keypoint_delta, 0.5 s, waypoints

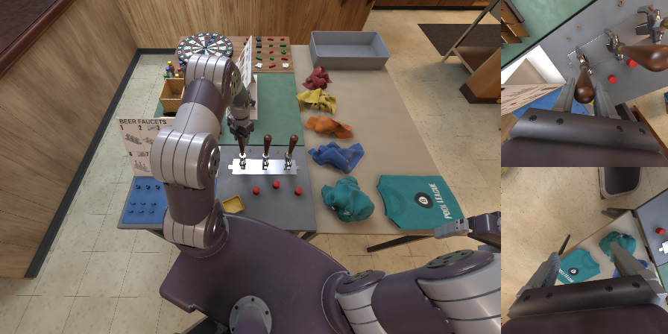R 552 562 96, 0 100 0, -91 0 42, 94. L -39 686 525, -1 100 1, 76 1 -65, 37. Base. Head 25 60. Camera 922, 0 87 50, 100 0 0

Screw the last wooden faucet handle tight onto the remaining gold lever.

R500500500500500500500500500 L500500501497499509504500489 B500500500
